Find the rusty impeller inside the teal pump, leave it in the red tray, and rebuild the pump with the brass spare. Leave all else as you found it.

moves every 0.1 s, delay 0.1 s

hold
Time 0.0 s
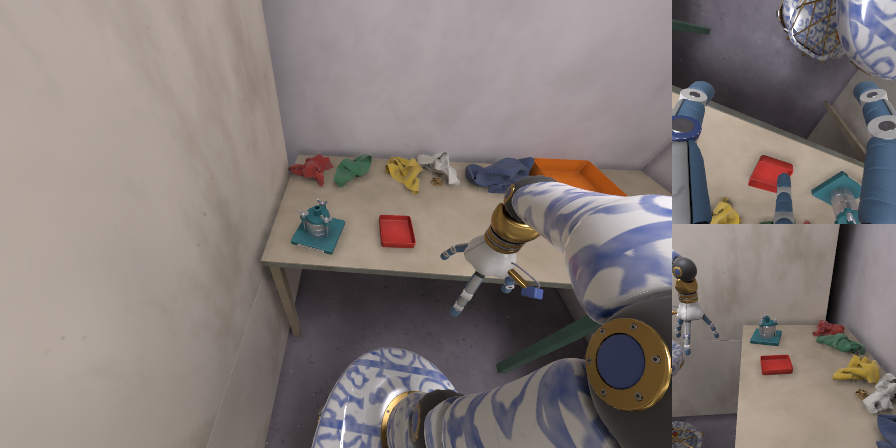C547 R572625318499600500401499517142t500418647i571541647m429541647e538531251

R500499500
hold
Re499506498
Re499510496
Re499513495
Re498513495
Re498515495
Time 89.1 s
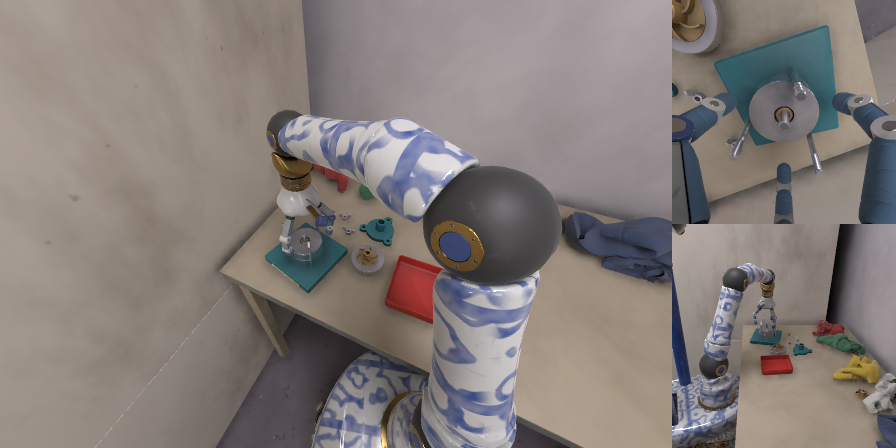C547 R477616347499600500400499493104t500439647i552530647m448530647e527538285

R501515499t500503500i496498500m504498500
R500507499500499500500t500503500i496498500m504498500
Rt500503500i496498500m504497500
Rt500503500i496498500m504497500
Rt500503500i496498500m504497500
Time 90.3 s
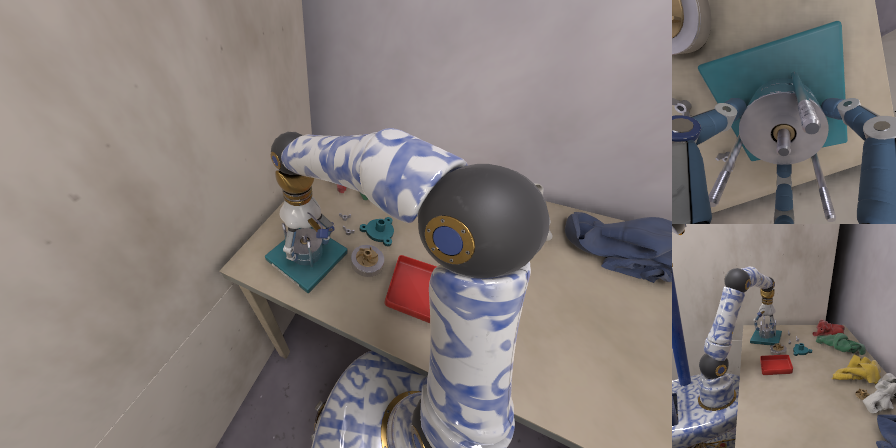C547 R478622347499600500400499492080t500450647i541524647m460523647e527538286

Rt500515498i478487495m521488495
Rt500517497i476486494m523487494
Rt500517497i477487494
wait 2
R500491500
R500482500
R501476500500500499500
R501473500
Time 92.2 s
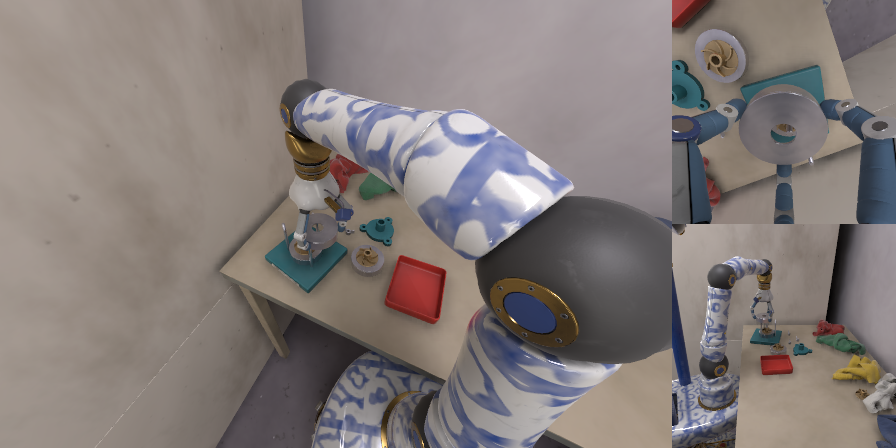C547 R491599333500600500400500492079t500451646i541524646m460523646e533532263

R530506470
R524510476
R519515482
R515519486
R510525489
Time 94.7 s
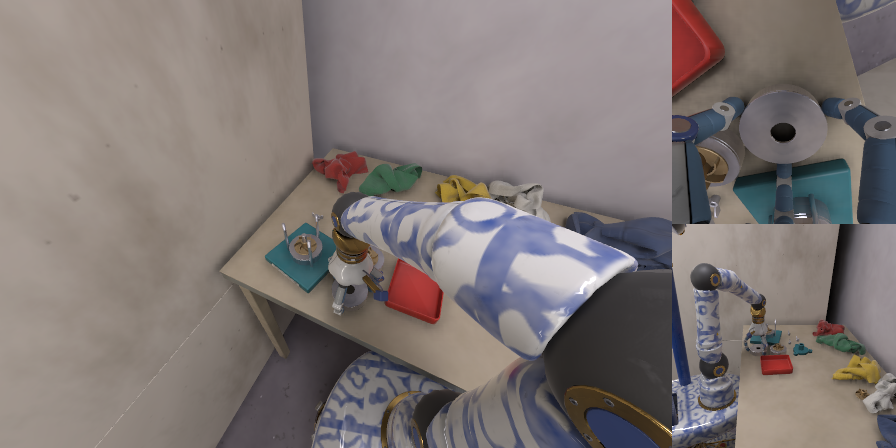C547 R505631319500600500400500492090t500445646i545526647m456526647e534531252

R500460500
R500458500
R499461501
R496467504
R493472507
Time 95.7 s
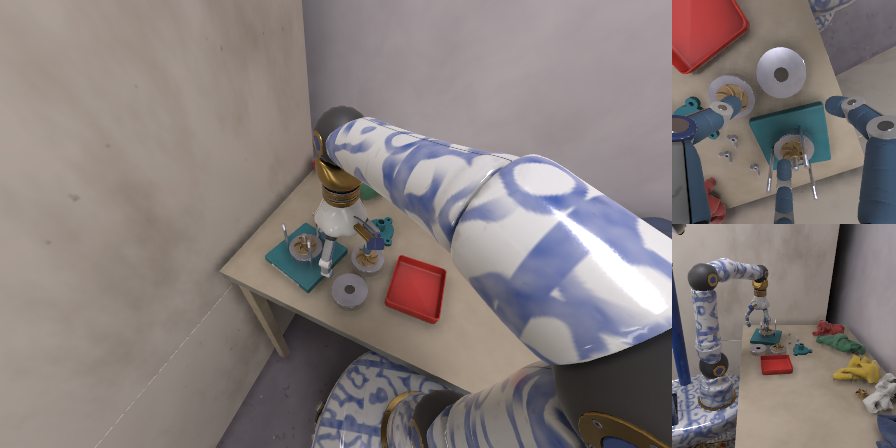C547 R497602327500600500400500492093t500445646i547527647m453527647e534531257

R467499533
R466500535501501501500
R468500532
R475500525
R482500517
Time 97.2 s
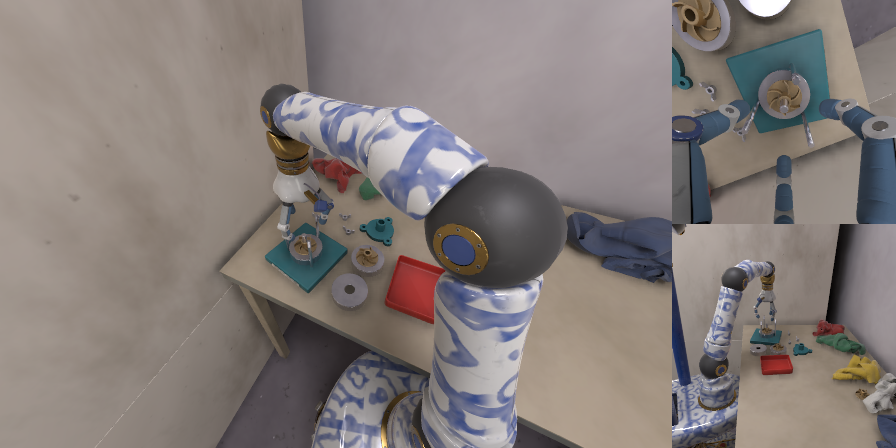C547 R478604347500600500400500492072t500457646i538522647m462522647e528537283

R500507500500498500500t500512500i490494500m510494500
R500508500t500512500i489494500m511494500
R501508500500499500500t500512500i489494500m511494500
R501507500500499500500t500510500i489494500m511494500
R500507500500498500500t500504499i494497498m505497498
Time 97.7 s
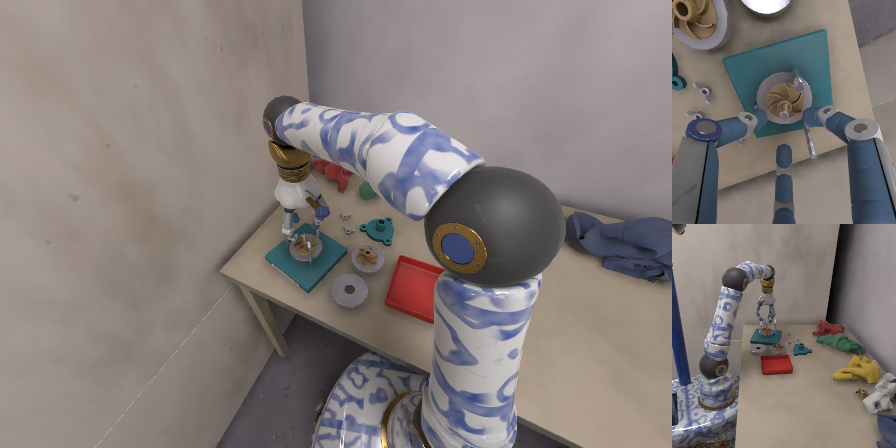C547 R478608347500600500401500489036t500475647i523513647m477513647e528537283

R500507500t500501500i498499500m501499500
R500507500500499500500t500501499i498499499m502499499
R500507500500499500500t500508498i491495497m510494497
R500508500500498500500t500501500i499499500m501499500
R500508500t500501500i498498499m502499499
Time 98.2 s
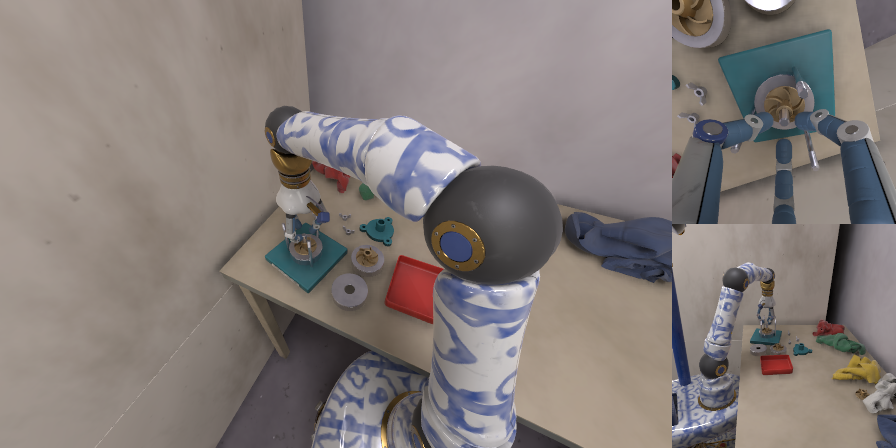C547 R478612347500600500401500487021t500481645i516509645m484509645e528538284

R500507500t500497502i503502502m497502502
R500507500
R500508500500499500500t500499501
R500508500
R500507500
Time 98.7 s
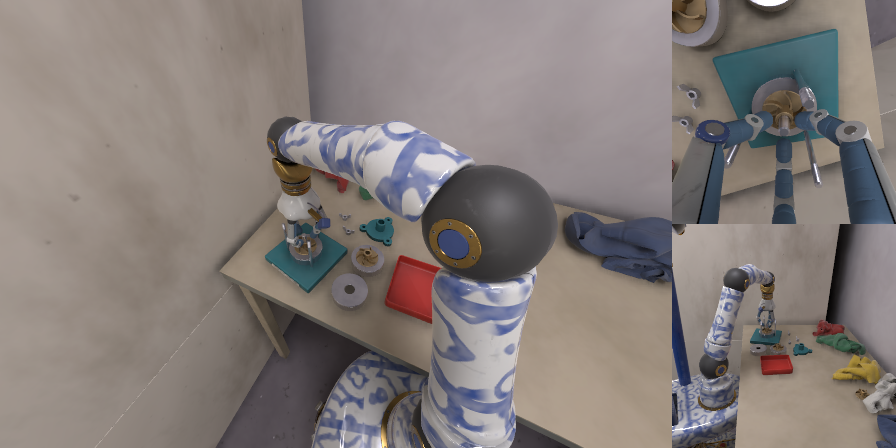C547 R478616347500600500401500485027t500478647i518511646m481511647e527538285

R500507500
R500507500
R500507500
R500506500
R500504500
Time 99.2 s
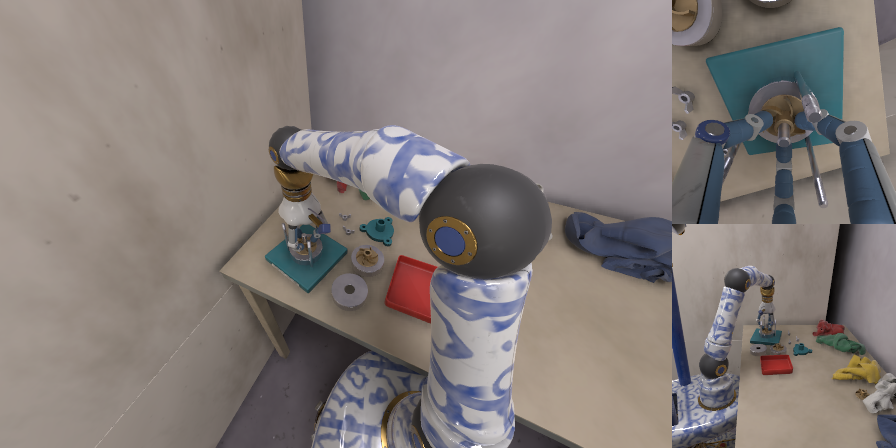C547 R478620347500600500401500485027t500478647i518511646m481511647e527538285

hold
hold
R501502500500501500500t500501500i500499500m501499500
Rt500505500i496497500m504497500
hold
Rt500505500m504498500
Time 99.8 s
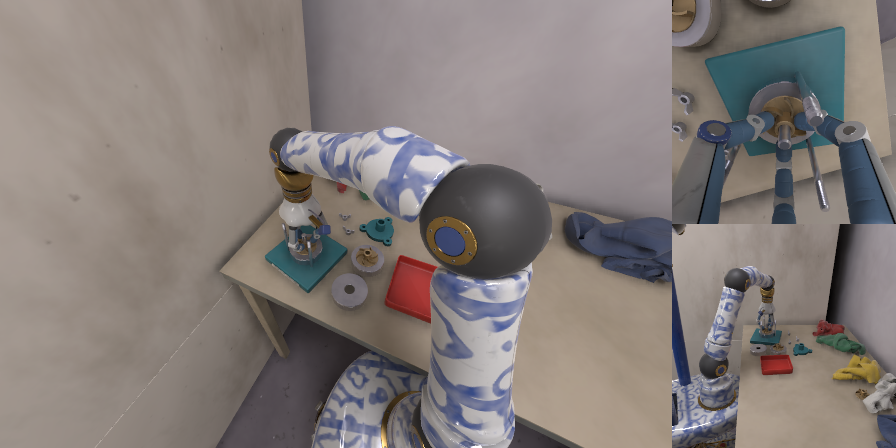C547 R478620347500600500401500486021t500482647i516510646m484509647e527538285

Rt500505500i501500500m504498500
Rt500501500i501500500m504498500
Rt500501499i499499499m501499499
R499502500t500506497i491495496m507496496
Rt500511495i486492493m512493493
Rt500513494i483490491m516491491
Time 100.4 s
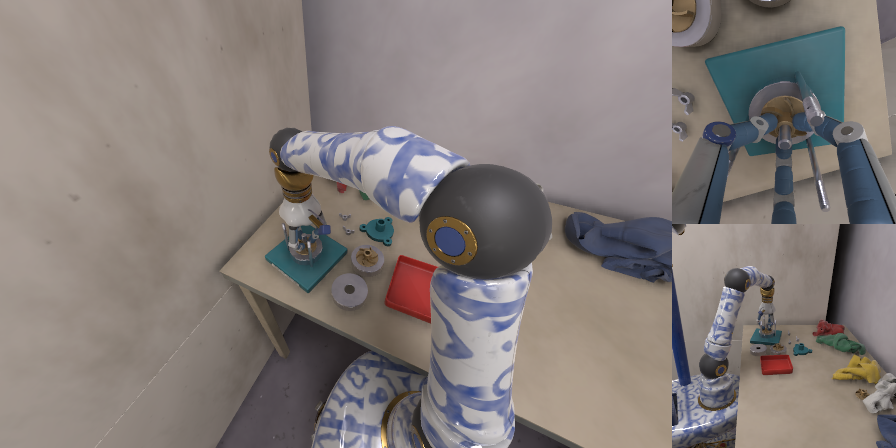C547 R478620347500600500401500486016t500485646i515509646m487507646e527538285

R500500500
R500492500i485491492
R501483500
R501476499
R501474499
R500471500
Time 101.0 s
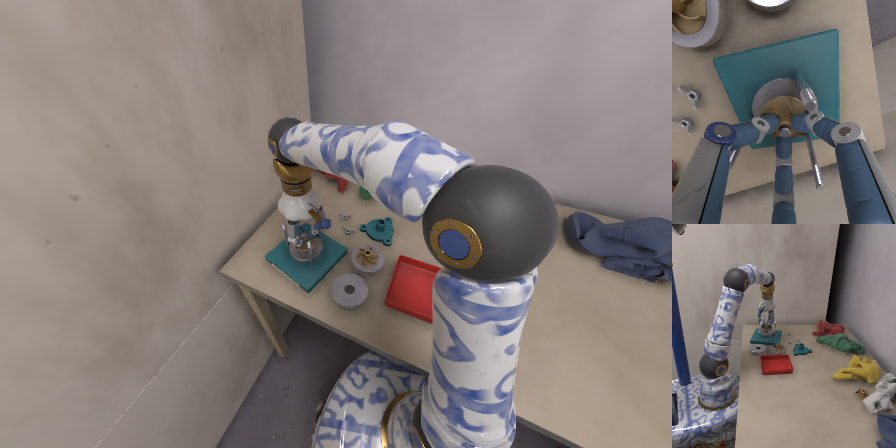C547 R478613347500600500401500486015t500485646i514508646m487507646e528537283

R501469500
R503467497
R505466495
R508470491
R512477488
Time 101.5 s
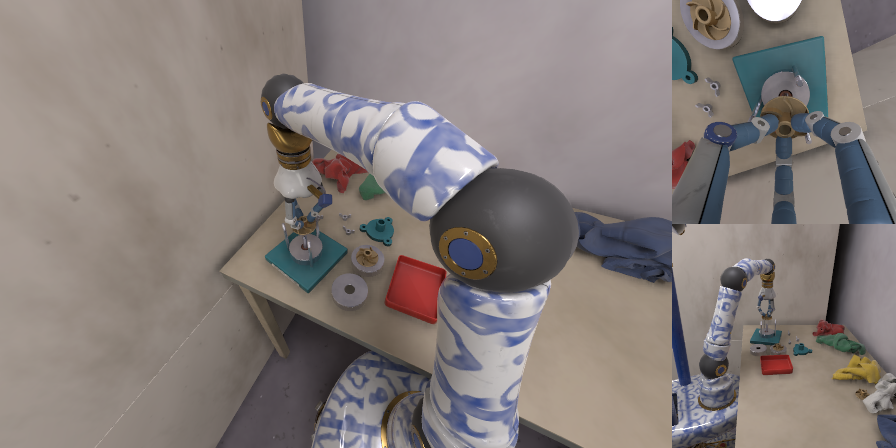C547 R479596346500600500401500486015t500485646i514508646m487507646e529536280

R517484483
R520491480
R523498478
R524505477
R524513477
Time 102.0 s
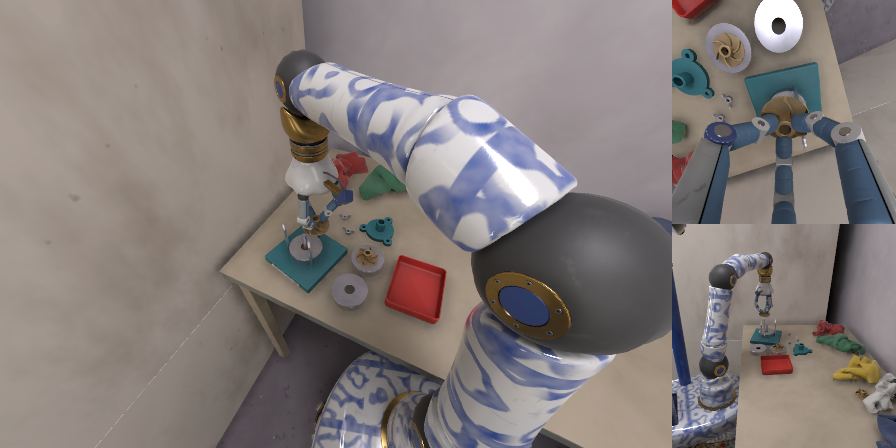C547 R489591336500600501401500486015t500485646i514508646m487507646e533532264

R522519478
R520527480
R519534482
R518543482
R517548482
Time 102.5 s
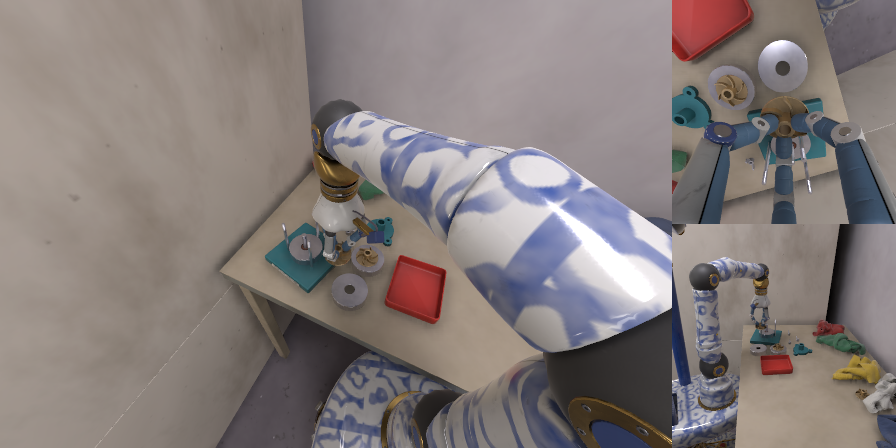C547 R500606325500600500401500486015t500485646i514508646m487507646e534531250

R514545486
R509536492
R504524497
R501514499
R500506500
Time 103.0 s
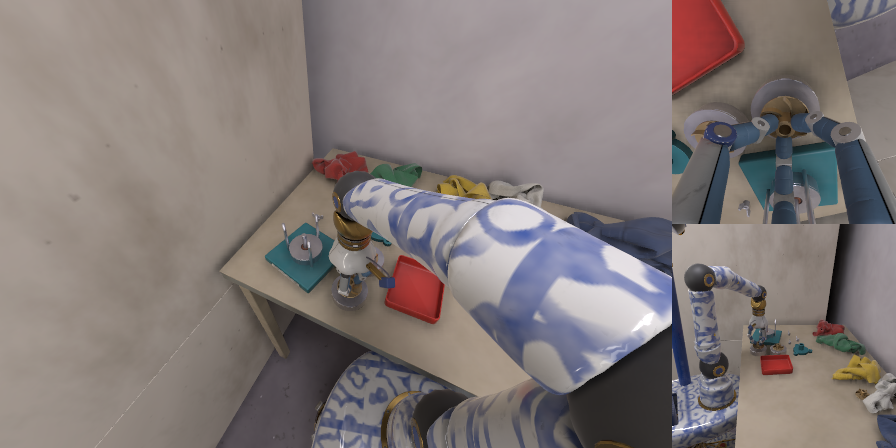C547 R505625320500600500401500486015t500485646i514508646m487507646e534531250

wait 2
R500500500t500506497i492495496m507496496
Rt500501500i499500500m501500500
R500500500500499500500t500499500i501500500m499500500
Rt500498500i501501500m499501500
R500500500t500498500i502501500m498501500
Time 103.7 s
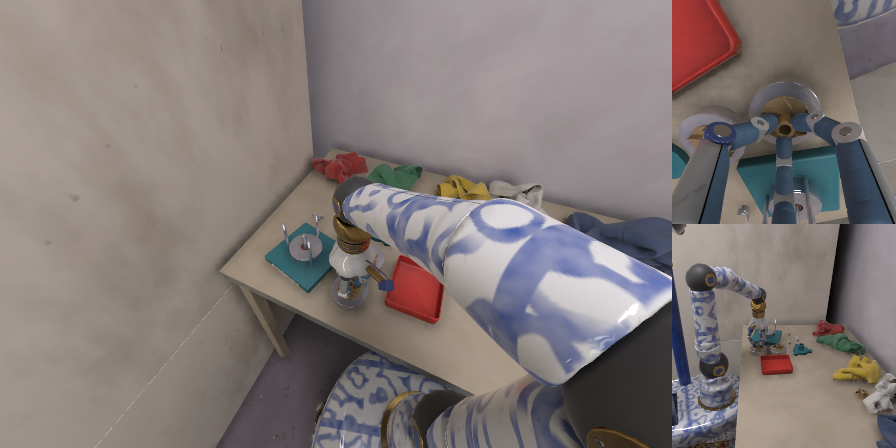C547 R505626320500600500401500485018t500484646i516509646m486508646e534531250

R500498500t500497500i502501500
R500490500500501500500t500490500i508505500m492505500
R500481500t500486500i512507500m488507500
R500470500500501500500t500483500i516509500m484509500
R500463500t500483500i517509500m483510500
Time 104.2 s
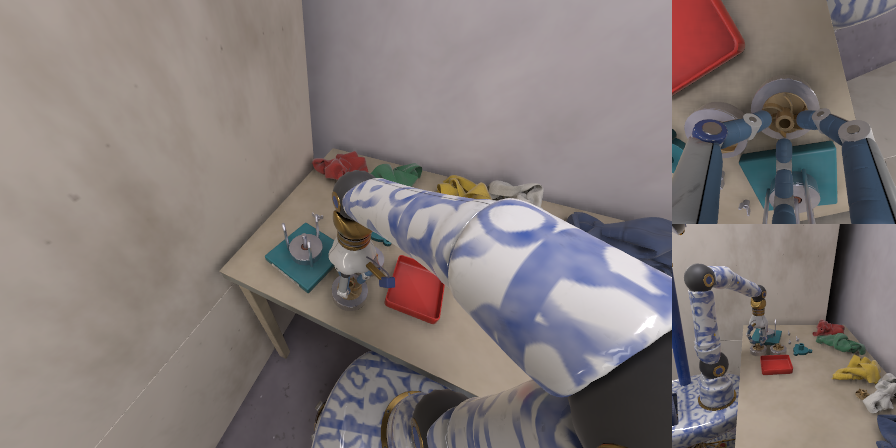C547 R505620320500600500401500486040t500471647i525514646m477513646e535531247

R497463502500501500500t500482500i517509500m483510500
R494468505499502500500t500482500i516509500m483510500
R490474510t500482500i516510500m483510500
R487479513500501500500t500482500i516510500m483509500
R483485517500501500500t500483500i515509500m485509500
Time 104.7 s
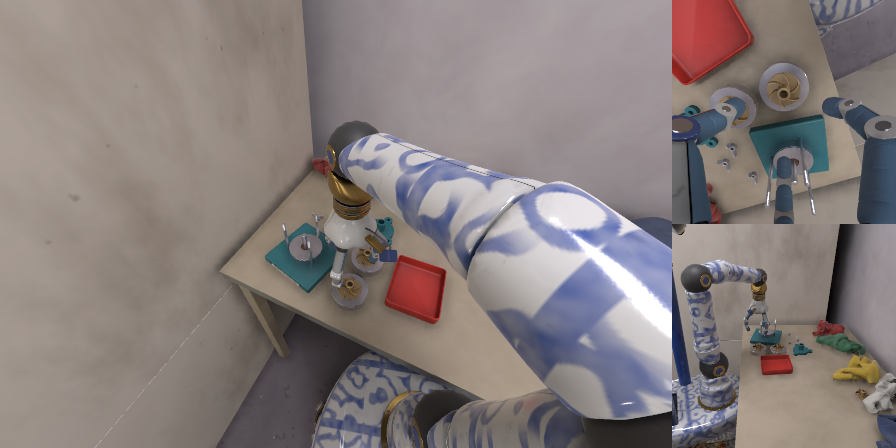C547 R502603323500600500401500488097t500443647i549528647m452528647e534531249

R479490521500501500500t500489500i509505500
R473495528500502500500
R467498533
R463501536500502501500
R464502535
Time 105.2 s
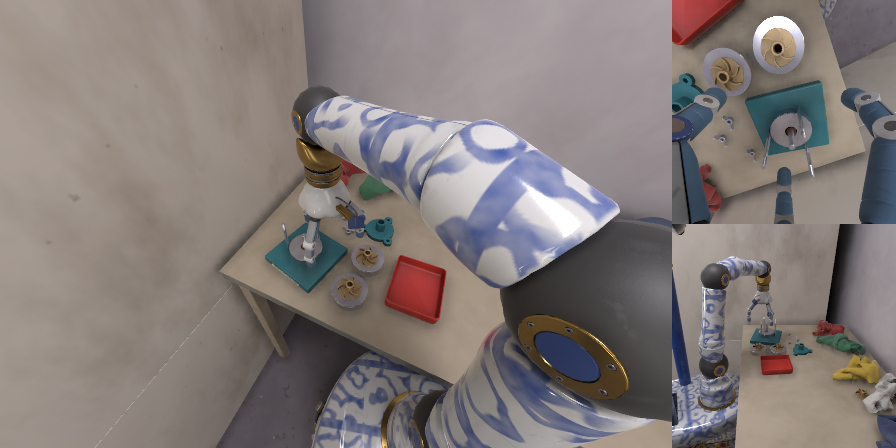C547 R488599336501600499400501491124t500430647i560535647m440535647e531533271

R472504527501501501500
R481505518
R491503509
R497501503
hold
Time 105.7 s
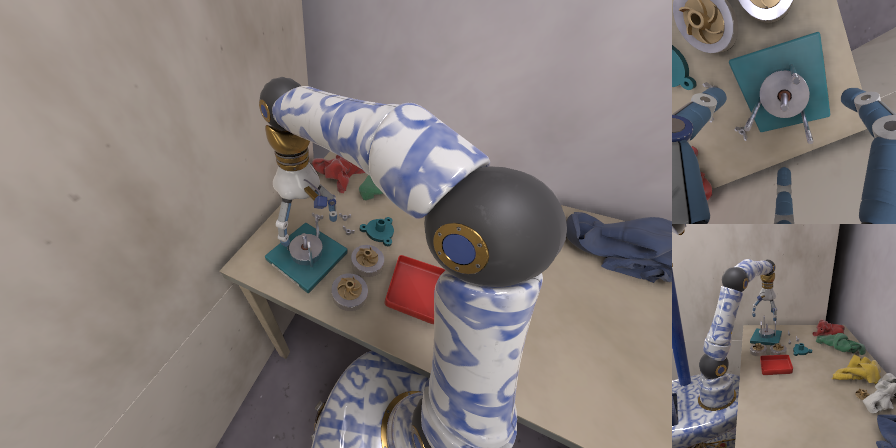C547 R478601347500600500400500492124t500430647i560535647m439535647e528537283

hold
R500508500t500504500i498499500m501499500
R500516500t500506500i496498500m503498500
R500521500
R500523500i496498500m503498500
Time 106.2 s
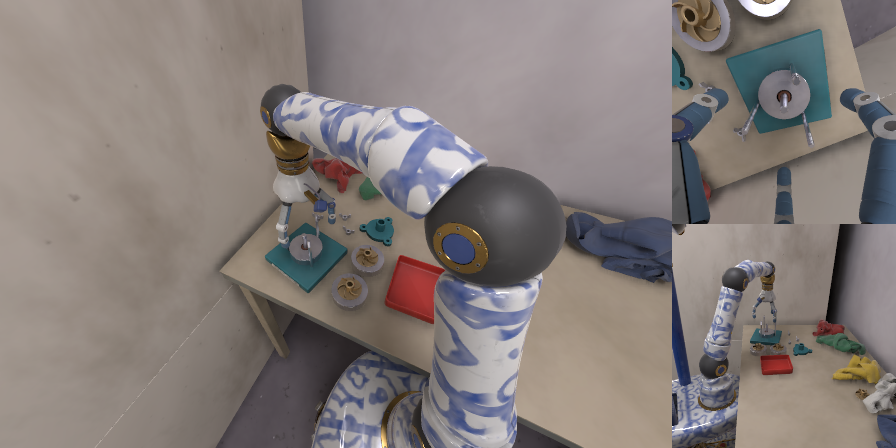C547 R478606347500600500400500492118t500434647i558534647m441534647e528537283

R500524500i496498500m503498500
R501524500t500501500i496498500m504498500
R501524500t500502500i496498500m504498500
R500524500t500503500i496497500m504498500
R499523500t500503500i496497500m504498500
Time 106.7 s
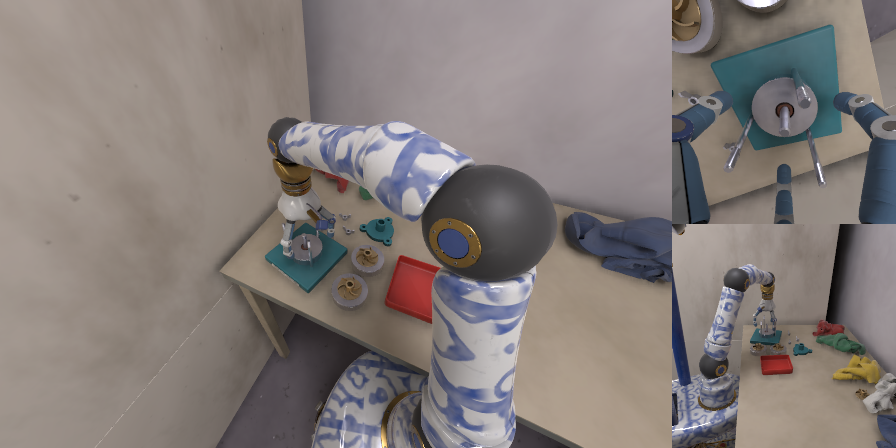C547 R478619347500600500400500492109t500437647i553531647m446531647e527538285

R500522500t500503500i496497500m504498500
R500518500t500503500i496498500m504498500
R500512500t500503500i496498500m504497500
R500506500t500503500i496498500m504497500
Rt500504500i496498500m504497500
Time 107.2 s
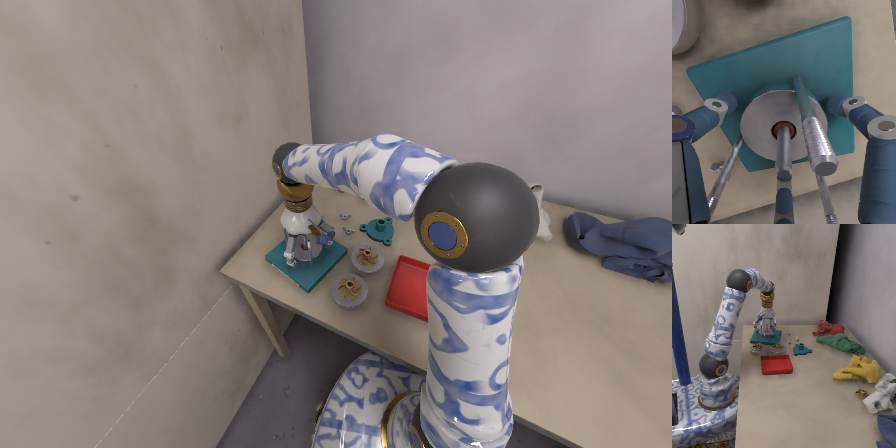C547 R478628347500600500400500492097t500441647i547527647m452528647e527539288

Rt500504500i496498500m504498500
Rt500504500i496497500m504498500
Rt500503500i496497500m504498500
Rt500503500i500499500m504498500
R501500500t500504500i501500500m504497500
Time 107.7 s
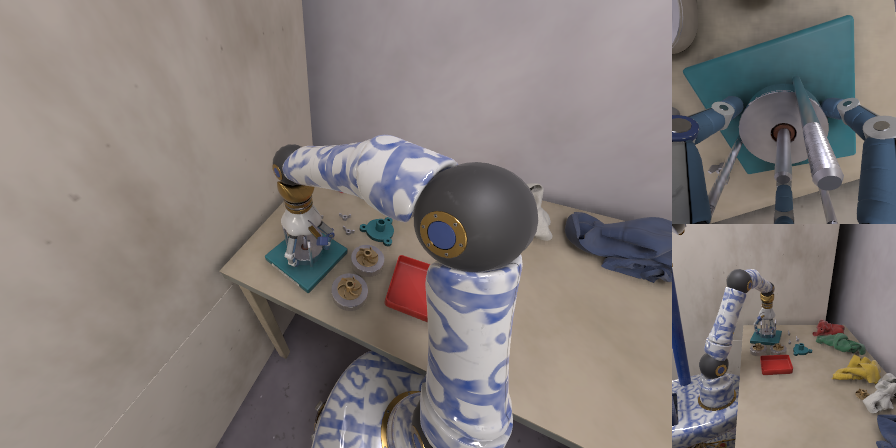C547 R477628347500600500400500492085t500447647i543525647m458525647e527539288

Rt500505500m504497500
Rt500505500m500499500
Rt500502500i496498500m503498500
Rt500508499i487493498m512493498
Rt500515498i479488496m521488495
Rt500518497i477487495m523487494
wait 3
R500491500
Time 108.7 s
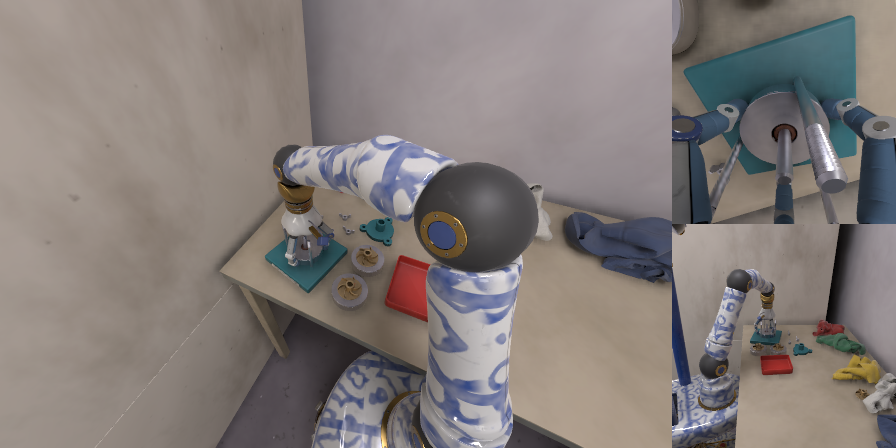C547 R478628347500600500400500492079t500452647i542524646m460523647e527539288

R500483500
R500476500
R500474499
R500473499
R500473500
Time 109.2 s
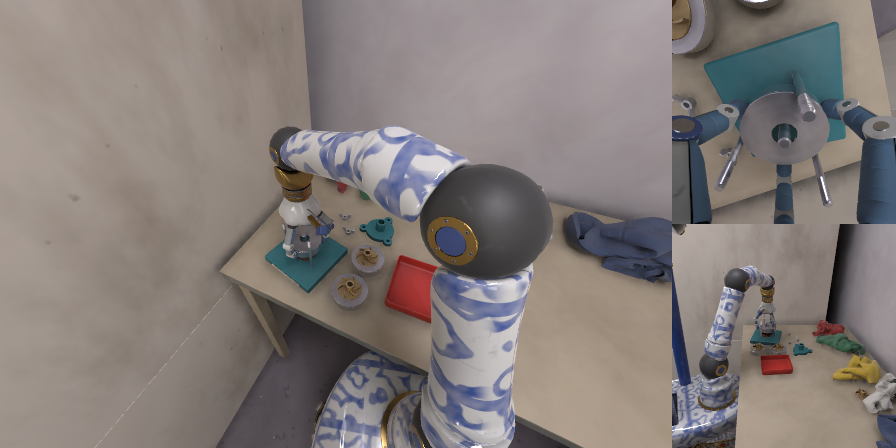C547 R478617347500600500400500492079t500452647i542524646m460523647e528538284

R500474500
R500474500
R500474500
R501475500
R504476500
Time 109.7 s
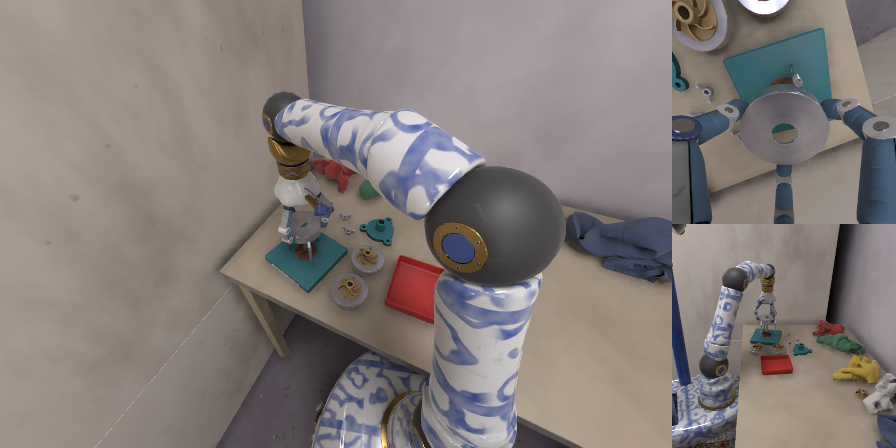C547 R478604347500600500400500492079t500452647i542524646m460523647e528537283

R508477501
R517481503
R527486505
R538491508
R546496509
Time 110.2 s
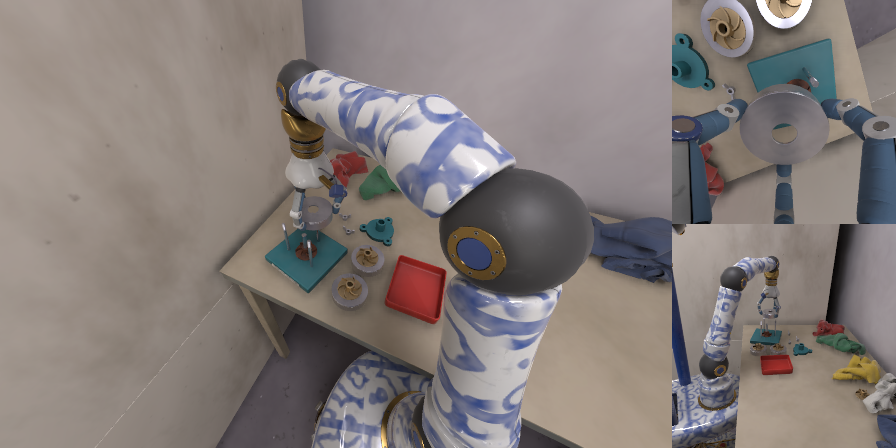C547 R489595349500600500400500492079t500452647i542524646m460523647e531536279

R553501510
R556504511
R557510512
R557514511
R557518511
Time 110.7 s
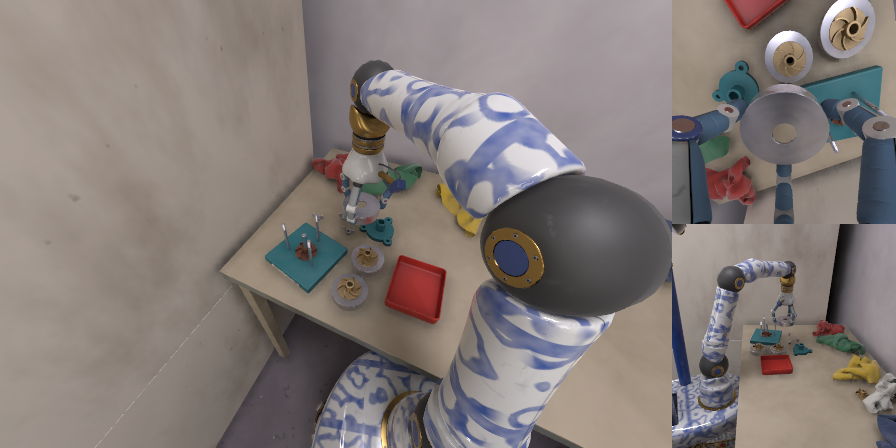C547 R518599355499600500400499492079t500452647i542524646m460523647e537534275

R557520511
R556521511
R554521510
R546519509
R537518507
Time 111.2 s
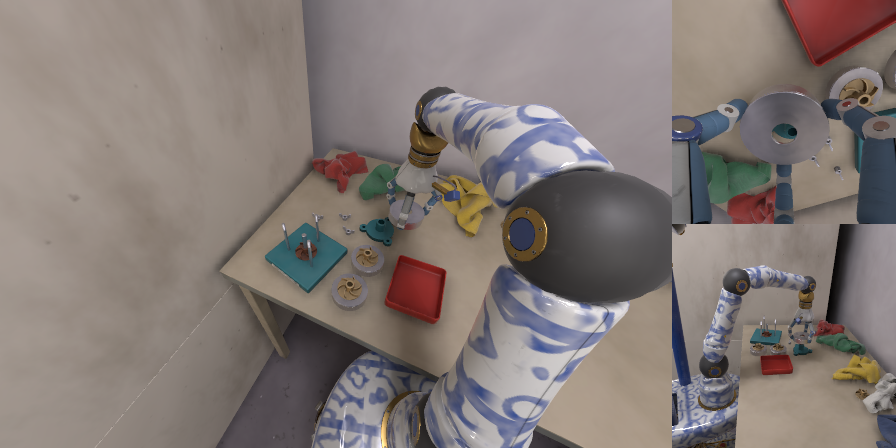C547 R546611360499600500400499492079t500452647i542524646m460523647e543536279

R529520505
R524523504500500499500
R518526504m523489494
R513529503
R508529502
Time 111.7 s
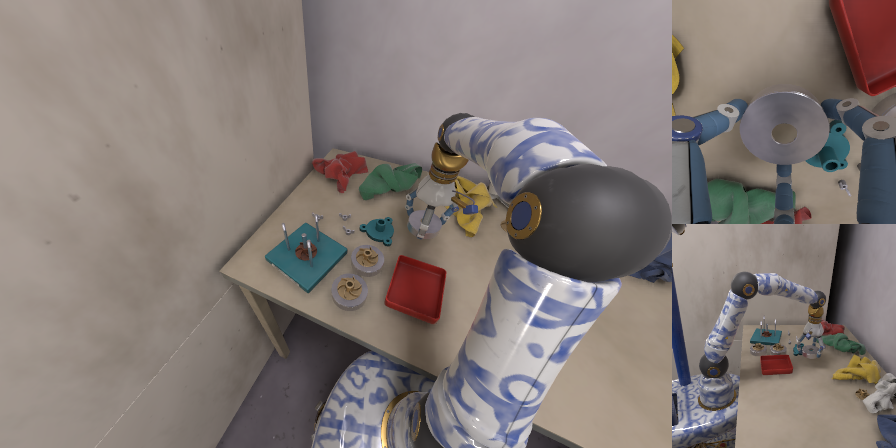C547 R558624362499600500400499492079t500452647i542524646m461523647e548538285

R503527500
R501520500
R500513500
R500505500
hold
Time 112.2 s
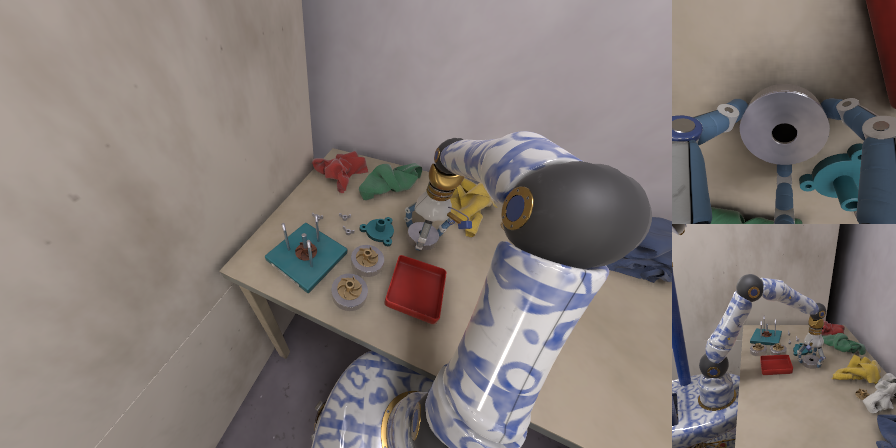C547 R559634362500600500400500492079t500452647i542524646m461523646e549540288

hold
R500501500t500512498i483490497m517491496
Rt500504500i494497500m506497500
R500500500t500499500i501500500m499500500
Rt500499500i501501500m499501500
Rt500498500i501501500m499501500
R500498500t500498500i501501500m498501500
R500490499t500495500i504502500m494503500
R499481499t500497500
R497474499i502501500
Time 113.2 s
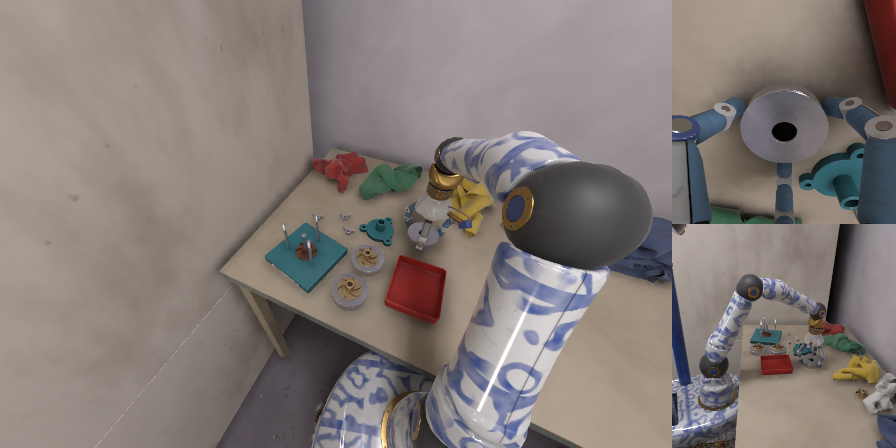C547 R559631362500600500400500492090t500446647i546527647m456526647e549539286

R494469499
R489469498
R483472497
R476476496
R470479494
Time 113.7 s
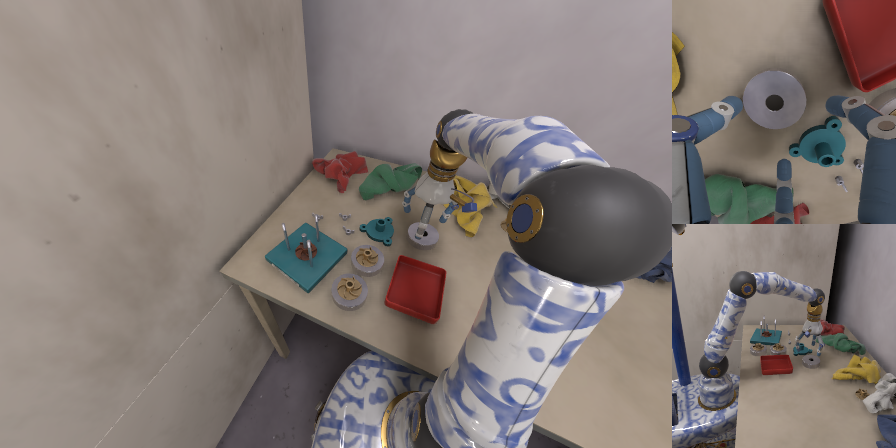C547 R553616361500600500400500492093t500446647i547527647m453527647e545536281

R461479492
R454479491
R448478490
R445478489
R444478489
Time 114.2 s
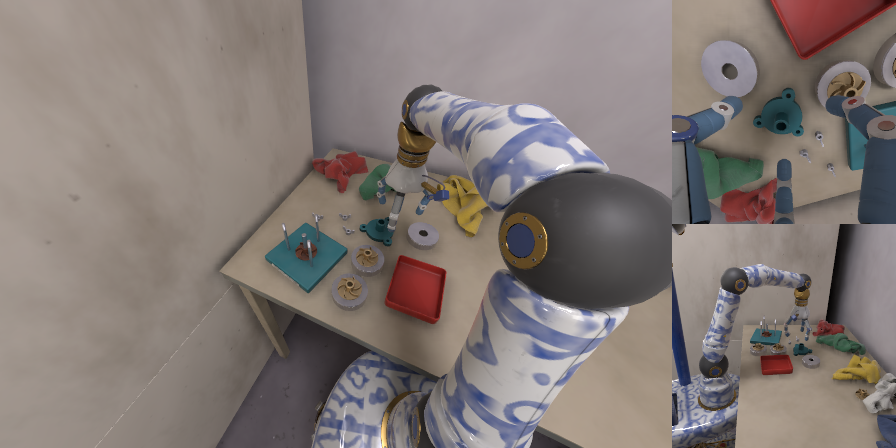C547 R530605357500600500400500492093t500446647i547527647m453527647e539534276

R444481489
R444485489
R443489489
R443494489
R444499489
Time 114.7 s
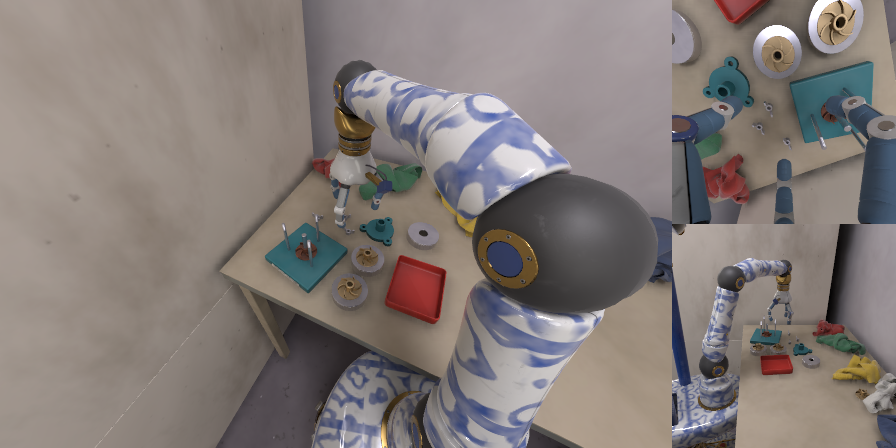C547 R500596351501600500400501492093t500446647i547527647m453527647e533535278

R451504490
R460507492
R472510495
R483512497
R492508498
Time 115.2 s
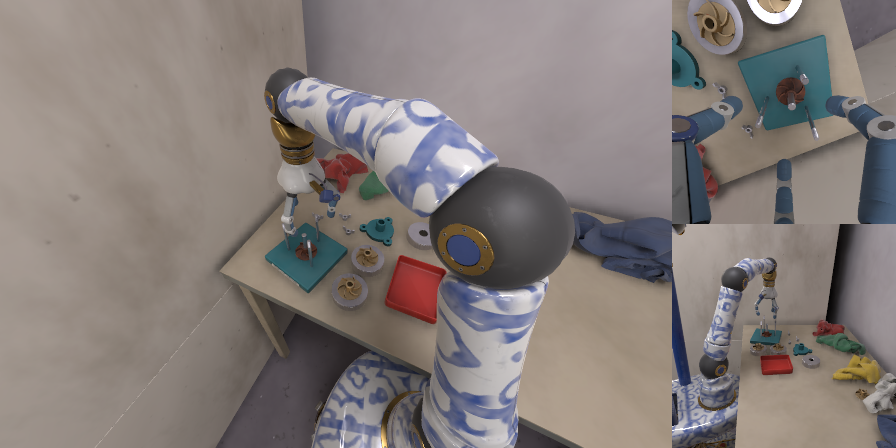C547 R479600348501600500400501492093t500446647i547527647m453527647e528537283

hold
hold
hold
hold
R501504500t500503500i498499500m502498500
R501508500t500509500i493496500m507496500
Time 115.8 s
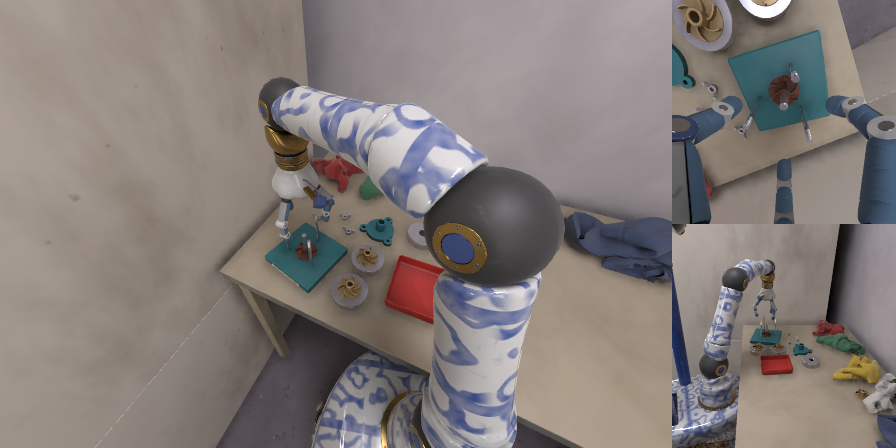C547 R477601347500600500400500492093t500446647i547527647m453527647e528537283

R500510500t500512500i490494500m510494500
R500510500500499500500t500512500i490494500m510494500
R500510500t500512500i490494500m510494500
R500510500500499500500t500512500i490494500m510494500
R500510500t500512500i489494500m510494500
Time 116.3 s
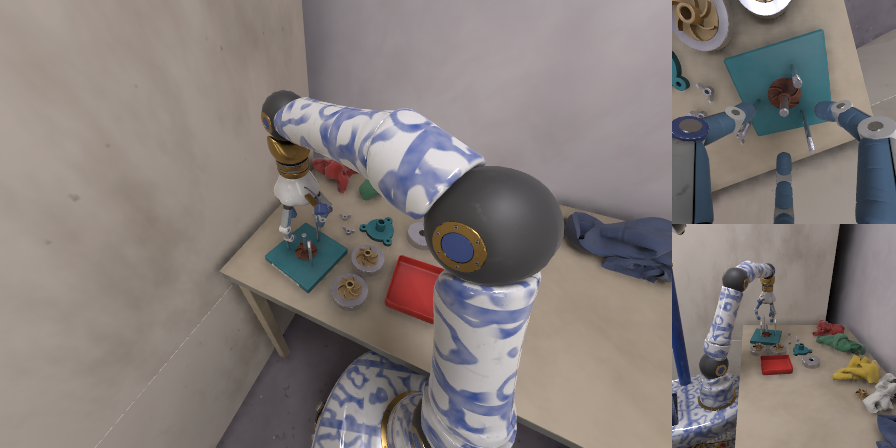C547 R478607347500600500400500491062t500463647i535520647m466520647e528538283

R500509500500499500500t500512500i489494500m511494500
R500509500500498500500t500505500i489494500m511494500
R500510500t500506500i495497500m505497500
R500510500500499500500i495497500m505497500
R500510500500499500500t500505498i495497498m505497498
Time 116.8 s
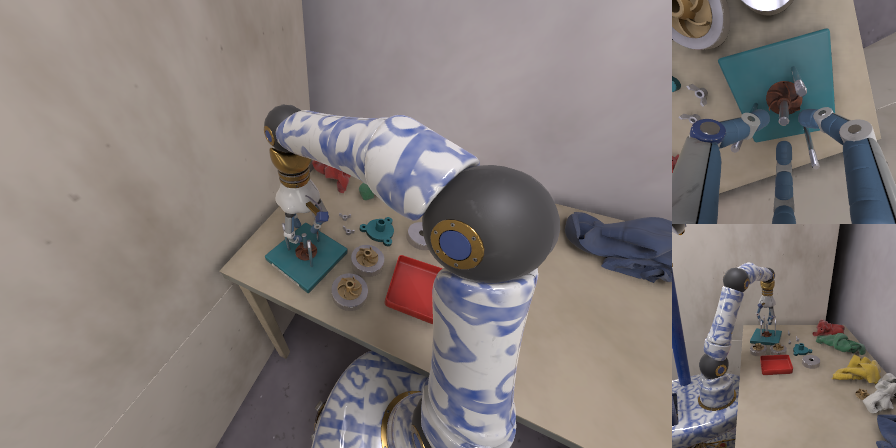C547 R478612347500600500401500489033t500476647i521512647m479512647e528538284

R500510500500498500500t500501500i498499500m502499500
R500509500
R500509500
R500510500500499501500
R500510500
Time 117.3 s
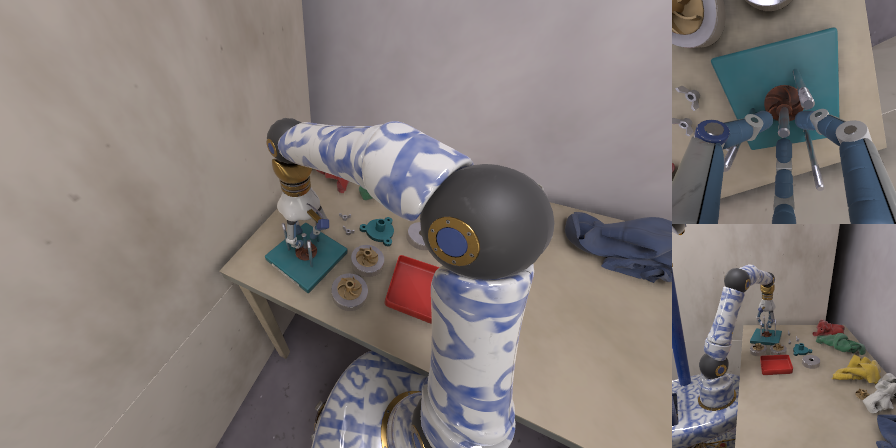C547 R478617347500600500401500487028t500478647i519511647m481511647e528538285

R501510500500499500500
R500510500
R500510500
R500509500
R500509500
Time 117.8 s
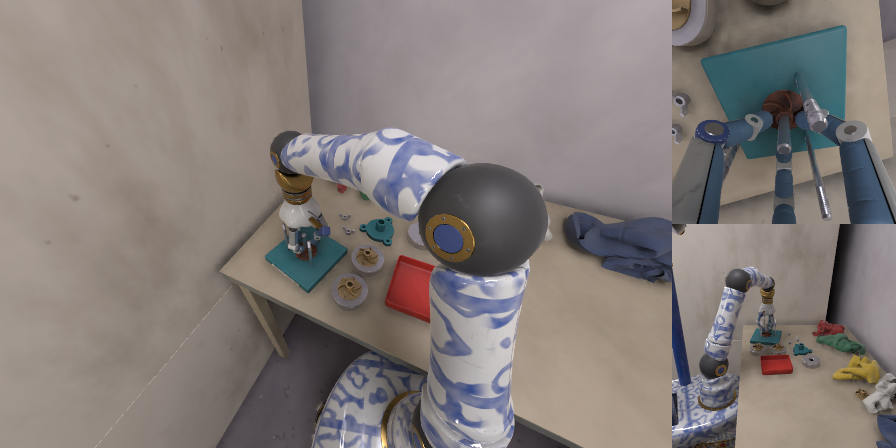C547 R478623347500600500401500486028t500478647i519511647m481511647e527539287

R500509500
R500509500
hold
hold
Rt500503500i498499500m503499500
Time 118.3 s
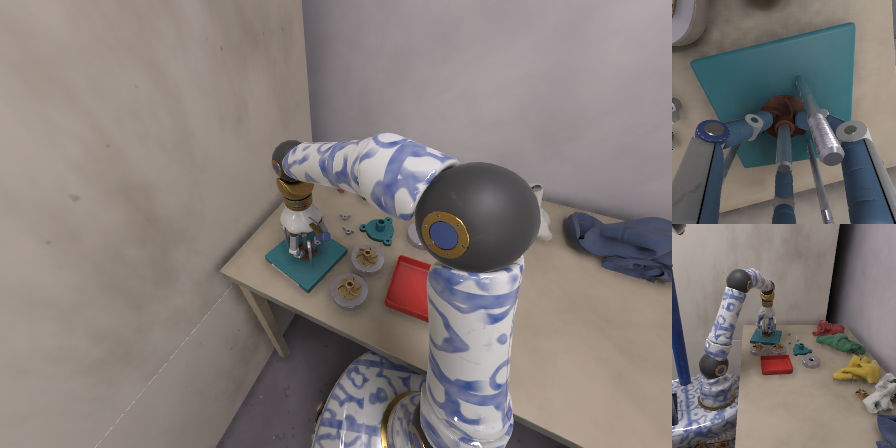C547 R477626347500600500401500486028t500478647i519511647m481511647e527539288

R501502500500501500500t500505500i496498500m504497500
Rt500505500m504497500
Rt500505500i496498500m504497500
R500502500t500505500i496497500m504498500
Rt500500499i501500500m505498500
Rt500503498i496497498m504498498
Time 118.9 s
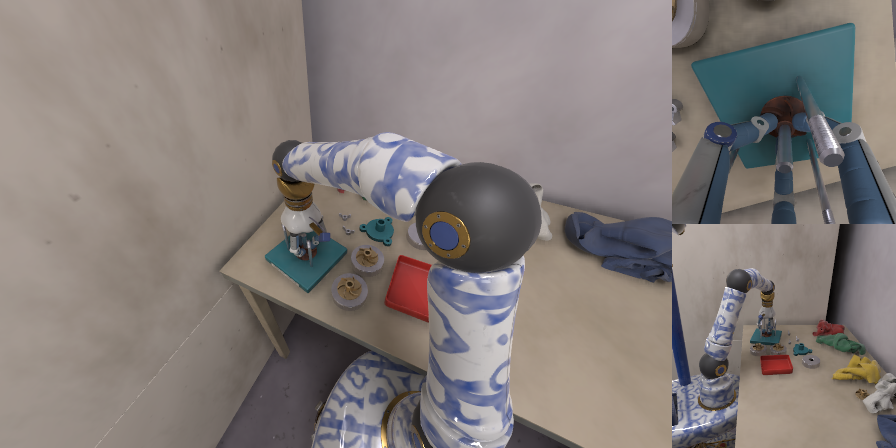C547 R478626347500600500401500487018t500483647i516509647m487507647e527539287

Rt500508496i490494494m510495494
Rt500514494i483491491m514492491
Rt500514494i483491491m515492491
R500500500
R500493500t500512494
R500485500i485490491
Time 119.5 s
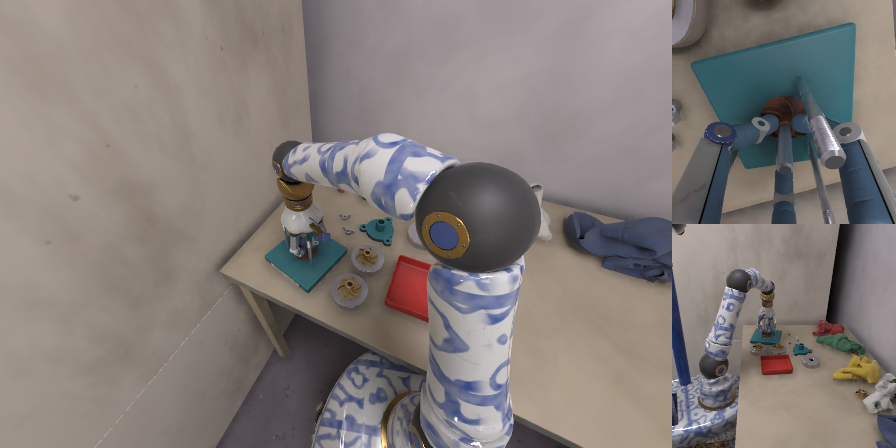C547 R478626347500600500401500487015t500485646i514509646m488507646e527539287

R500478499
R500475499
R500474500
R500474500
R500474500
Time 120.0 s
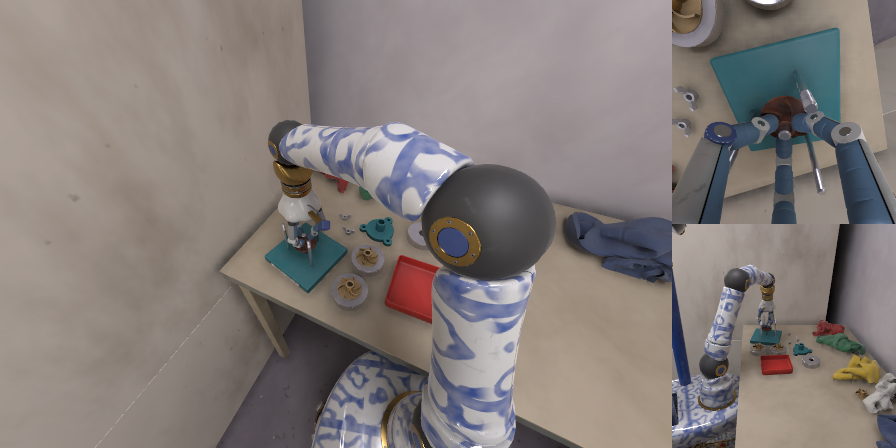C547 R478614347500600500401500487015t500485646i515509646m488507646e528538284

R500473500
R501470499
R504467498
R508469497
R512473496
